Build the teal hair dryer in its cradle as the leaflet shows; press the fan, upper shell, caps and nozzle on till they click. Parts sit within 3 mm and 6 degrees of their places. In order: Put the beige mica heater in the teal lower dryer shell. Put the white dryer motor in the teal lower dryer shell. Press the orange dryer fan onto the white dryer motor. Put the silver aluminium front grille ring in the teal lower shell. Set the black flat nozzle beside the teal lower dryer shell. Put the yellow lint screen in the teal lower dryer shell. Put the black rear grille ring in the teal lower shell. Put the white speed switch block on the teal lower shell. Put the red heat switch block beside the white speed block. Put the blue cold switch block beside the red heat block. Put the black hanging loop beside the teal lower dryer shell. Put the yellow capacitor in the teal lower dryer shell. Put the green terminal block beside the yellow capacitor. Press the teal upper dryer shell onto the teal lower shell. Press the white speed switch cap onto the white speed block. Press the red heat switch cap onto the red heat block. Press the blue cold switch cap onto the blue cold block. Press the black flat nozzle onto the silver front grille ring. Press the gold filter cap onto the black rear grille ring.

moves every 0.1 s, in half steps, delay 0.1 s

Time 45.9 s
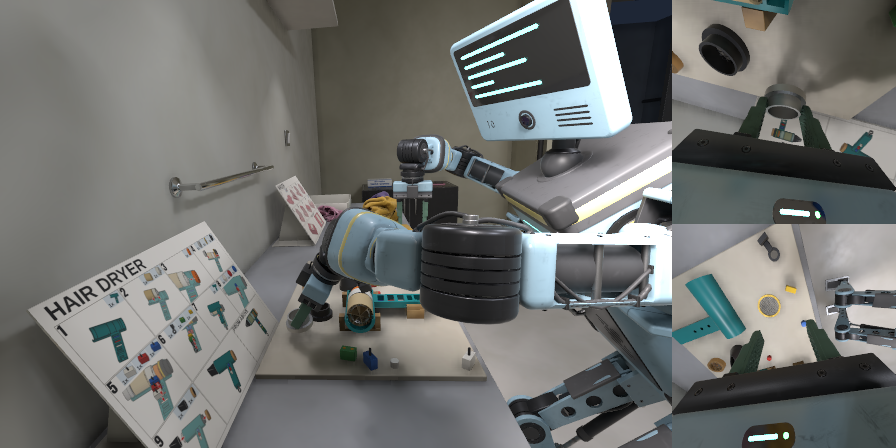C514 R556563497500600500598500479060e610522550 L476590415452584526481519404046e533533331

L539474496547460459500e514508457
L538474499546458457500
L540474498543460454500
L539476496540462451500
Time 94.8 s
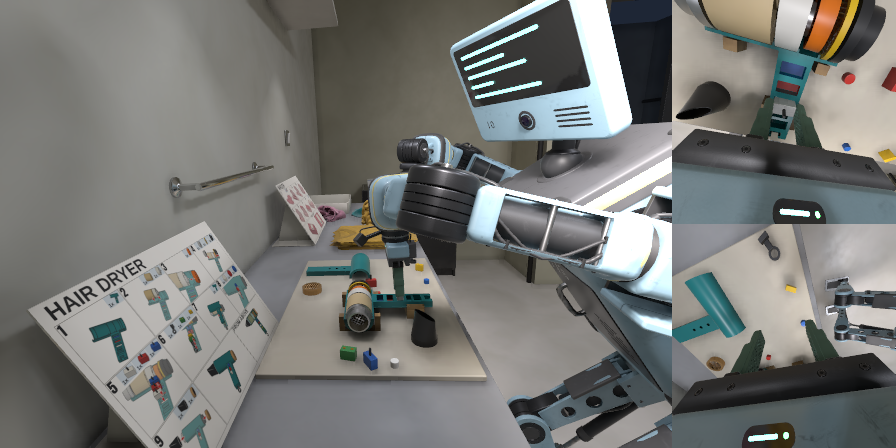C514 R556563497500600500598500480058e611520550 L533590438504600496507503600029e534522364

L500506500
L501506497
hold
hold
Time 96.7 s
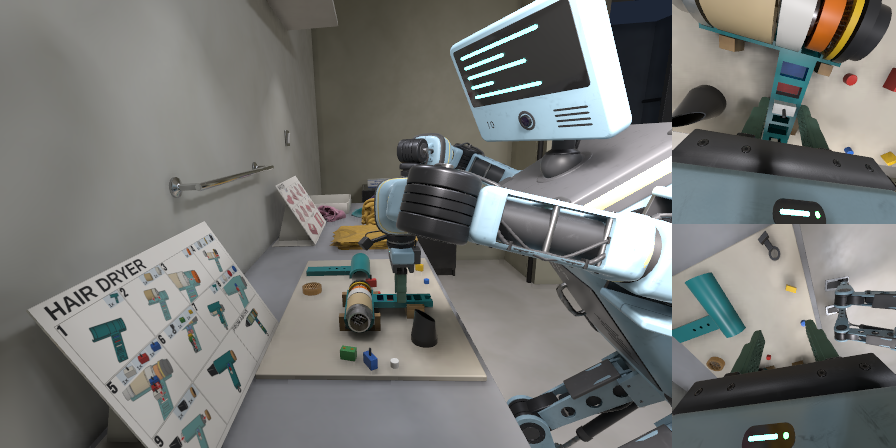C514 R555563497500600500598500480058e611520550 L533593437498600500507500600041e533522361

R475514486500494500500 L500474494500498500500
R459524475500490500500 L497456475500494500500
R443534466500486500500 L496444455500488500500
R431546457500484500500e433498463 L494440427500482500500
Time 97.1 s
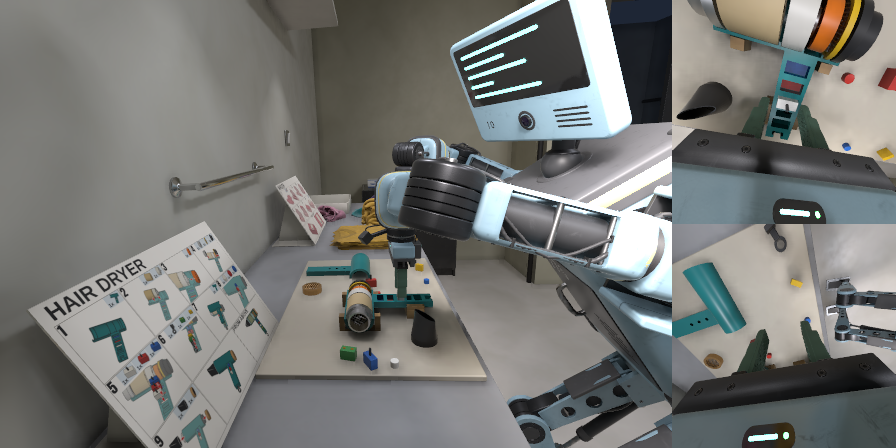C514 R550566494500600499599500484046e606520547 L533587435498600500505500600041e534519358

R426552455500482500500e428502456 L492442405500476500500
R426556455501482502500e428516454 L492446392501472497500
R428560456500482500500e433528457 L492452386499472498500
R435560462500484500500e438526455 L490456382499470498500
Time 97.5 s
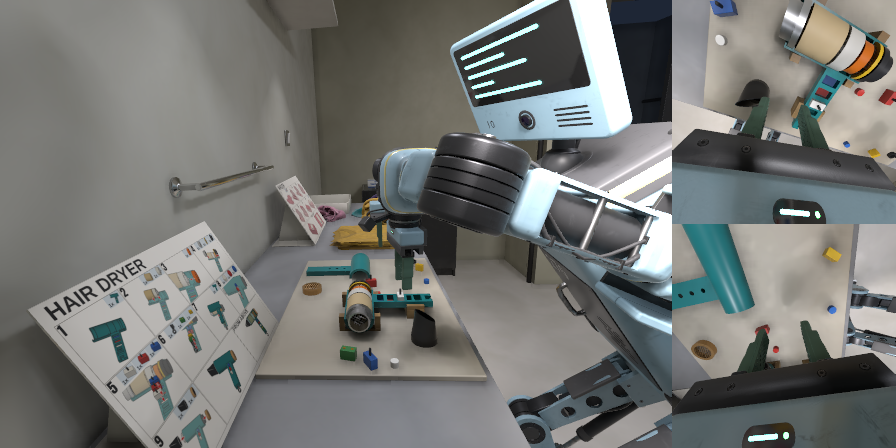C514 R535576485501600499600499497046e590521539 L532575416498600501488499599041e537512339

R443554468501486502500 L490462380499470498500e537514386
R459540475499490503500 L490468376499470498500e541526391
R473526484498494501500 L490474376497468499500e550522398
R487512494 L492480386497470499500e556516409
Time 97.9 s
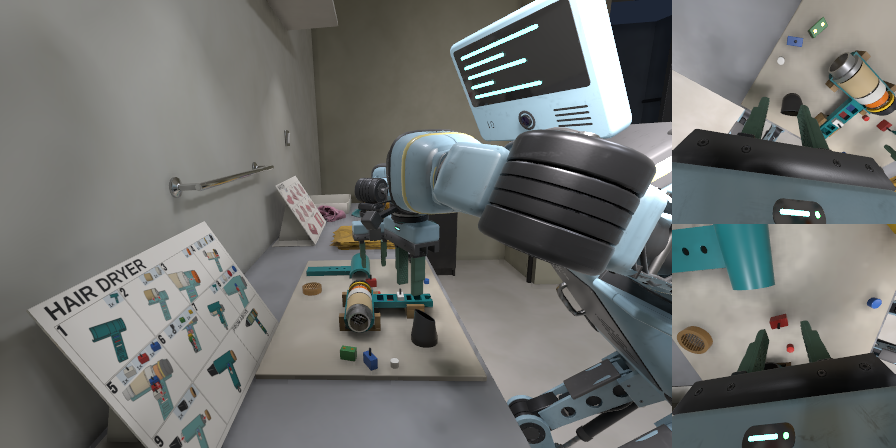C514 R523588478501600499600499507046e579526530 L529566390499600501466498594041e545514313

R497504499 L493488400497474499500e545532426
R500500500501500502500 L494492426499482498500e532534448
L495498451499488498500e522524466
L497498475
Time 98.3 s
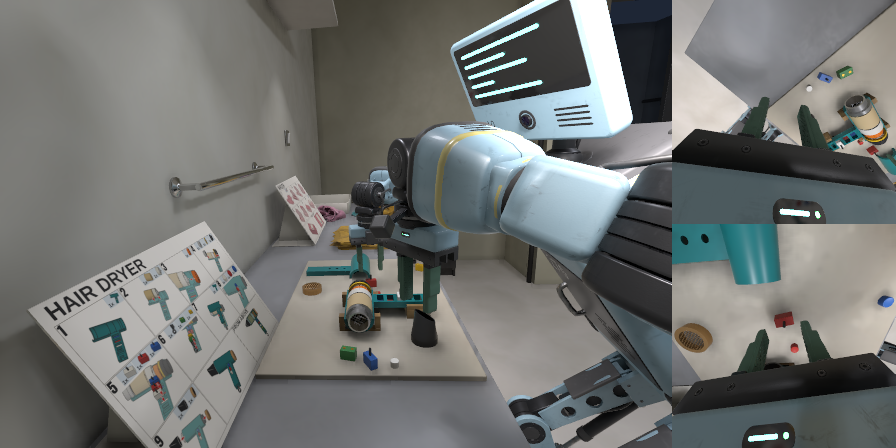C514 R521589477500600499600500508046e578527529 L528563368500600501449499586041e555520297

hold
hold
hold
R500508500
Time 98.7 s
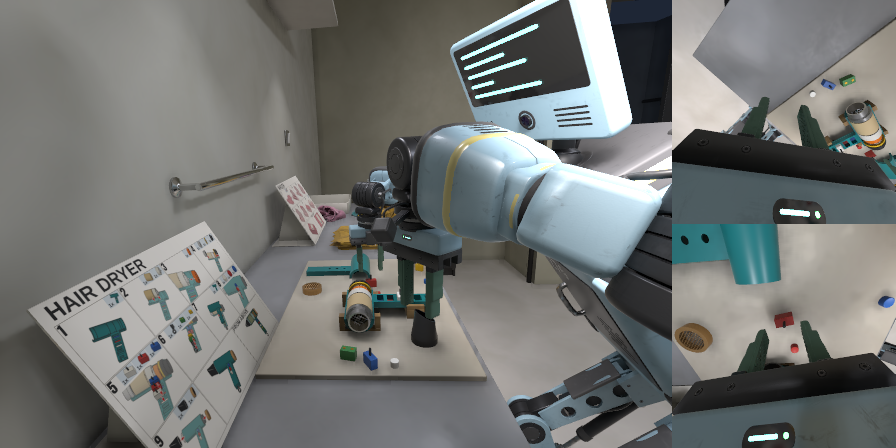C514 R521589477500600499600500508046e578527529 L528562365500600501447500585041e557521295

R501520502
R501532502
R503538501
R502532499
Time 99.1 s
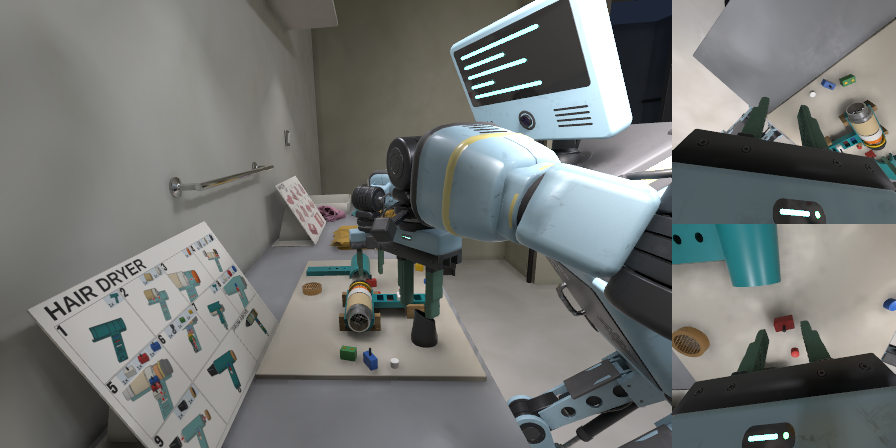C514 R521593477500600499600500508046e577529529 L528562365500600500447500585041e557521295

R500522500
R499510498
hold
R500500500
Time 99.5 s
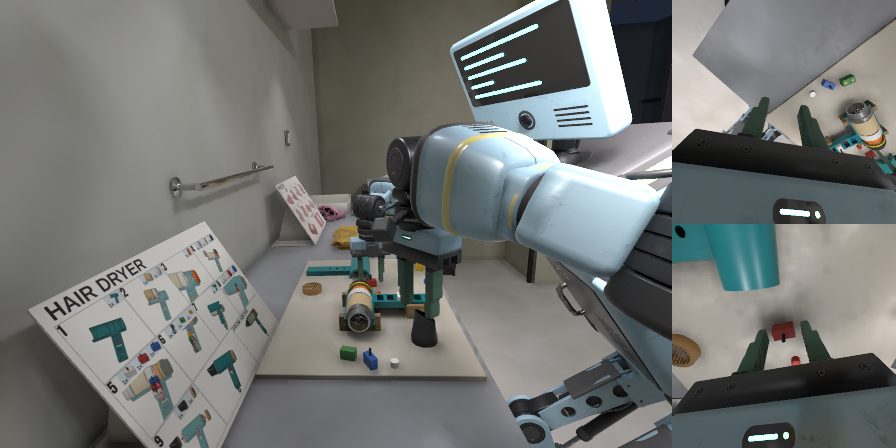C514 R521598477500600499600500508046e577532529 L528562365500600500447500585041e557521295

R500500500500500500479
hold
hold
hold
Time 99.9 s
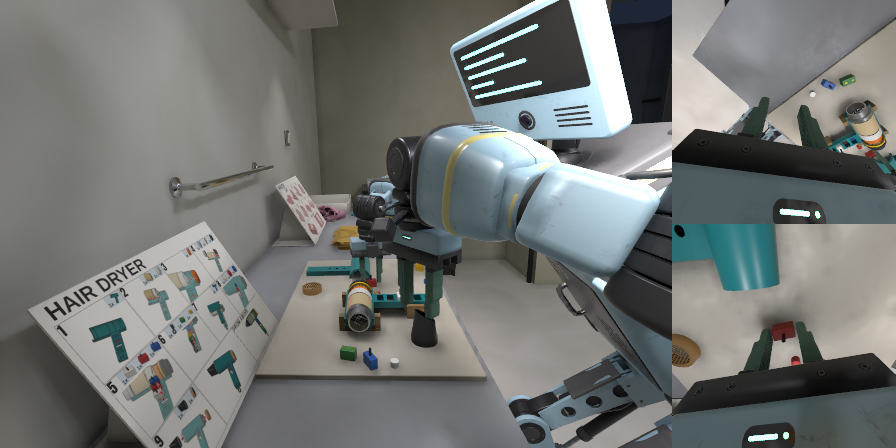C514 R521598477500600499600500508030e577532529 L528562365500600500447500585041e557521295

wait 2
R499490498500498500500
R500478496499494498500
R505466483499484498500
R506460470499470498500
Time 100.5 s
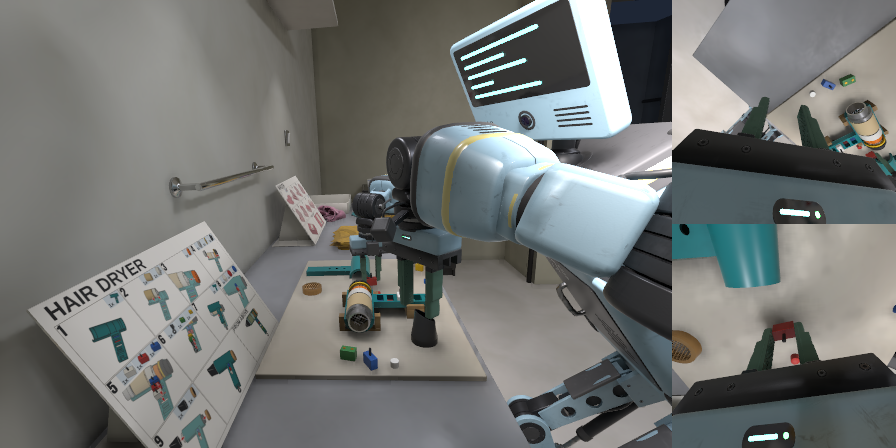C514 R521596476501600499599499510029e577531529 L528562365500600500447500585041e557521295

R509458454499456498500
R511462445499444498500e483478470
R512466440497438499500
R513468438497438497500
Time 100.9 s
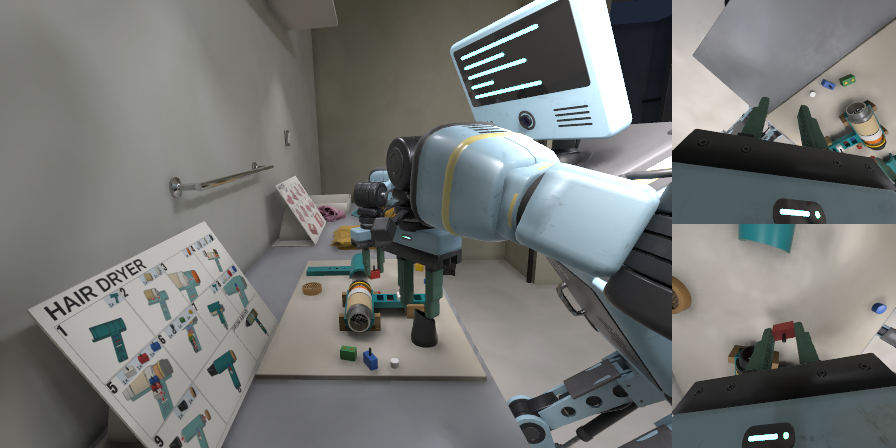C514 R523588467502600499591498541029e574527524 L528562365500600500447500585041e557521295

R513474438497438497500
R511476438496438500500
R511480438496436500500
R514484439495438498500
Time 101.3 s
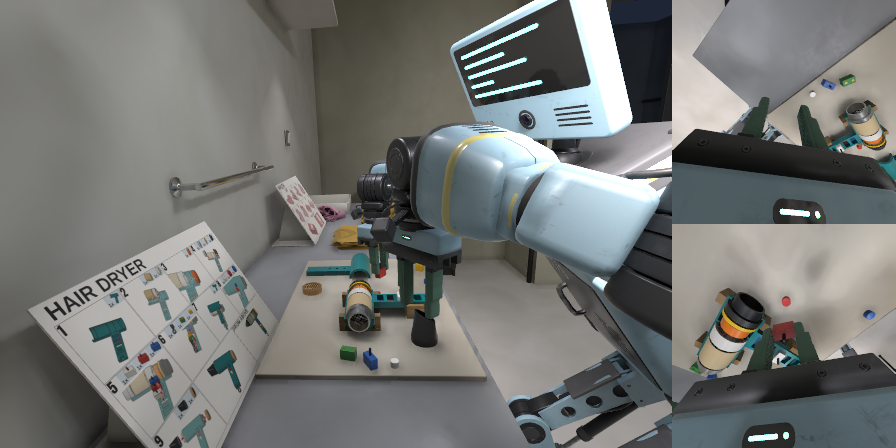C514 R526581454504600498563499578029e570525517 L528562365500600500447500585041e557521295

R513492442495440498500e482498464
R510500447496444500500
R508512459496458501500
R506524470496472501500
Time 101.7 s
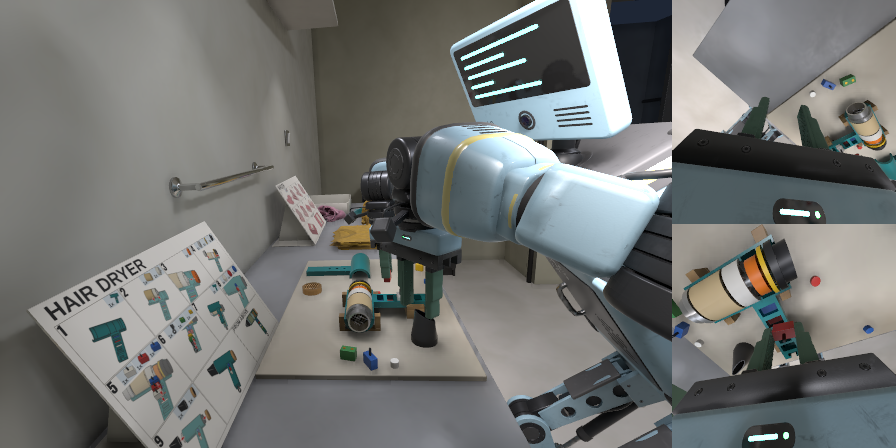C514 R528579442507600497522502598029e565526509 L528562365500600500447500585041e557521295

R503530486497484499500
R502526495
R500514500
hold
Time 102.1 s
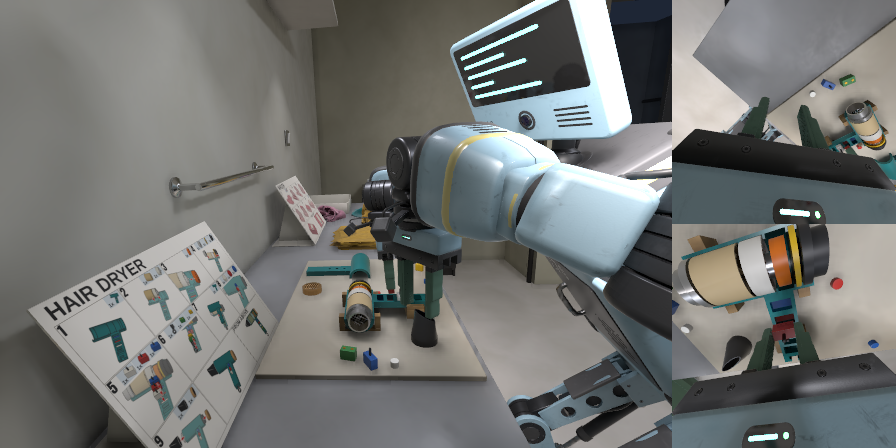C514 R529585437507600496508504600029e563529507 L528562365500600500447500585041e557521295

hold
R500500500
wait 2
R500508500
R500514500501498502500
R500514500
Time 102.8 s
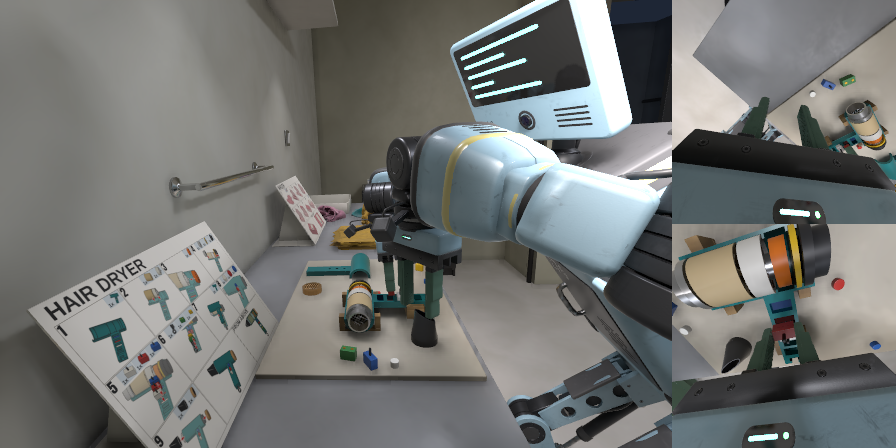C514 R529586437507600496508503600029e563530507 L528562365500600500447500585041e557521295

R498510501500500500500
R498508501
R499506503
R497504503
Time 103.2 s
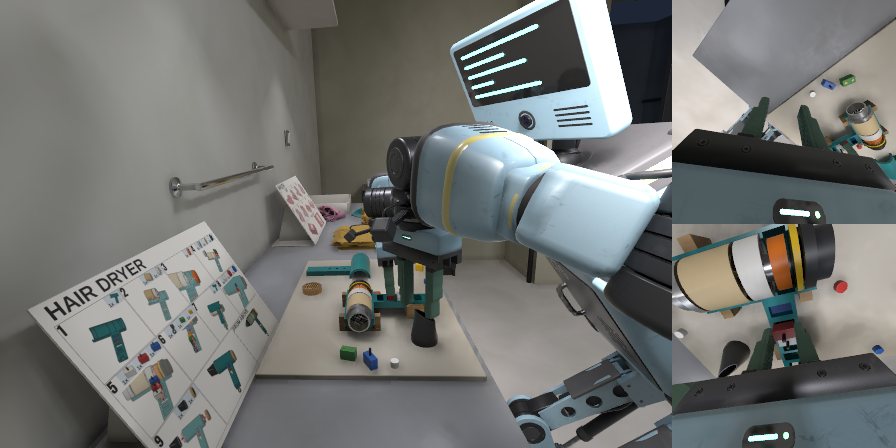C514 R529588437507600496508503600029e563531507 L528562365500600500447500585041e557521295

R496502506
R496504506
R496502506
R497502503
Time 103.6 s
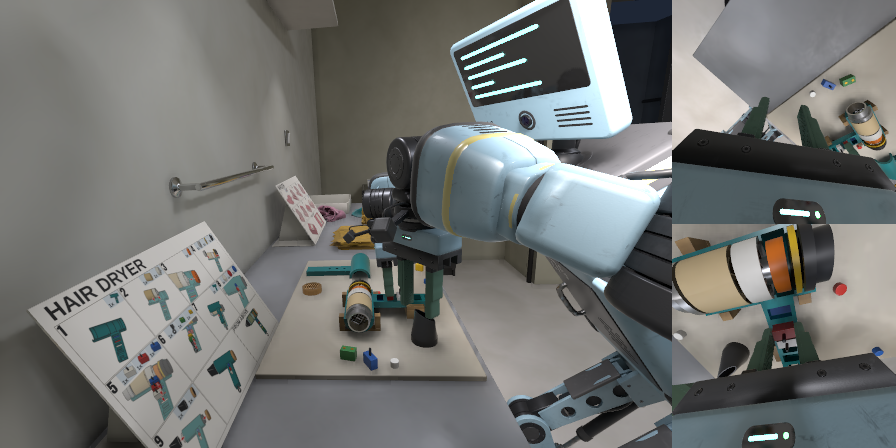C514 R528589438507600496508504600029e563532507 L528562365500600500447500585041e557521295

R497504503
R499506503
R500508500
R502506499
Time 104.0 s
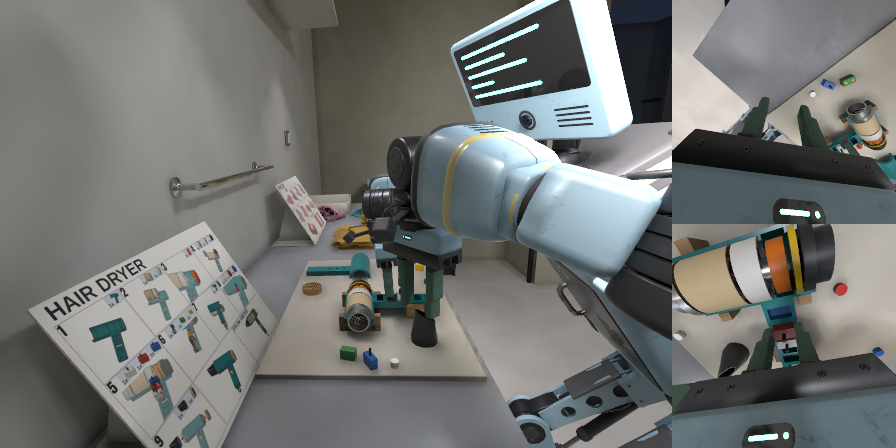C514 R528589438507600496508504600029e563532507 L528562365500600500447500585041e557521295

hold
hold
hold
R500502500504500505500
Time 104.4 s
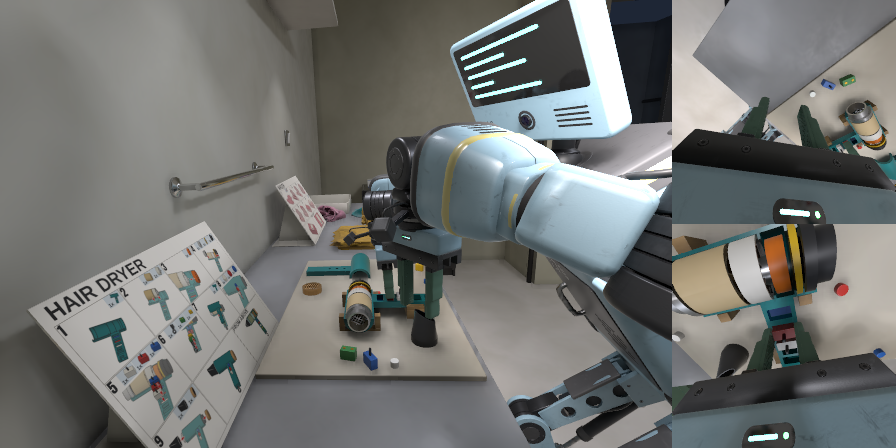C514 R529590438507600496508503600029e563532507 L528562365500600500447500585041e557521295

R502506499505500509500
R501508497505500509500
R501508497504500505500
hold
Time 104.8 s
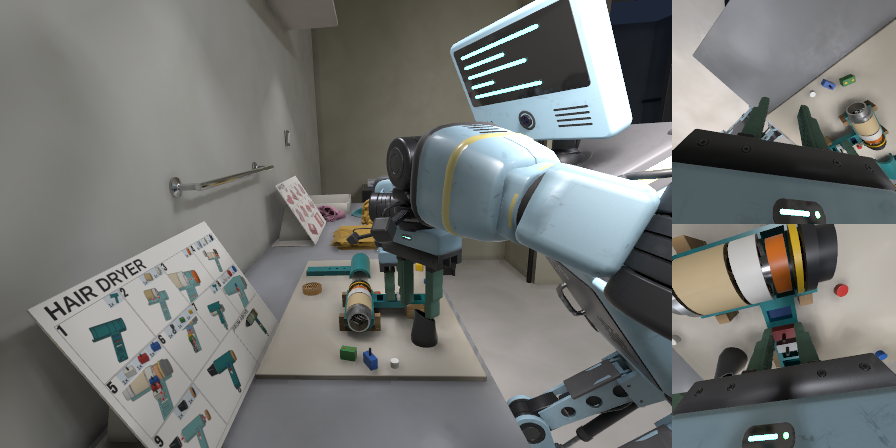C514 R529591438502600500508500600029e563531507 L528562365500600500447500585041e557521295

R500502500
hold
hold
R500500500500500500512
hold
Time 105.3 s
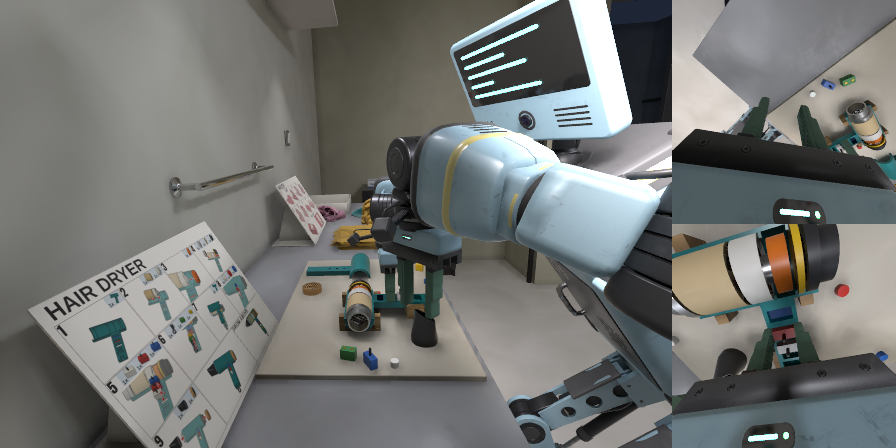C514 R529592438501600500508500600030e563531506 L528562365500600500447500585041e557521295

hold
hold
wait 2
R501488502 L491510510500500500497
R502476506 L482520521500504500497
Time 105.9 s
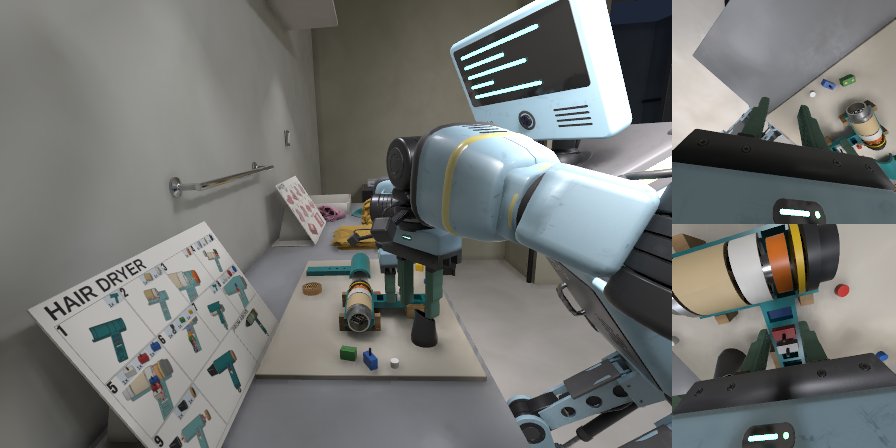C514 R529592438501600500508500600041e563531506 L527562365500600500447500585041e557521295

R508460521500506500500 L472536538498508501500
R516448537500510500500e525464538 L460552553499510503500
R526444559500516500500 L453566564501512502500
R533444577500520500500 L450574566501512502500
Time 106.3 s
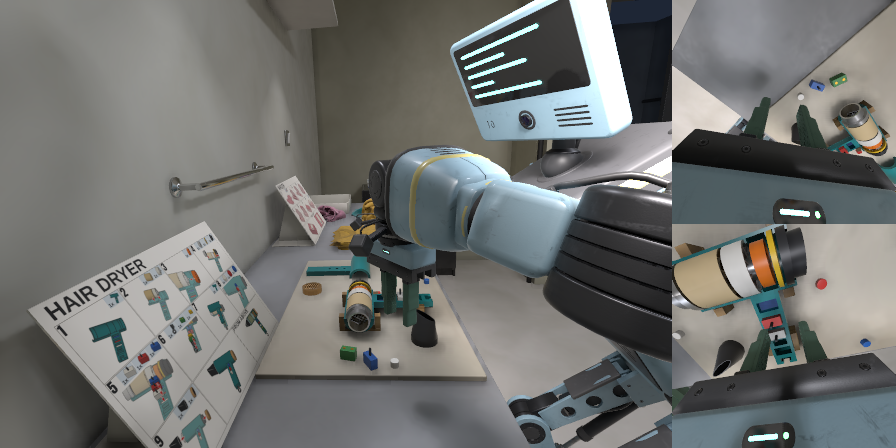C514 R531582443501600500513500599041e566527510 L520572375499600500452500588038e550522302

R540446590500524500500 L454574560501512502500
R542450595500526500500 L463568550501510502500
R543458599500526500500e574482579 L476550532501506502500
R545462599500526500500 L487532518
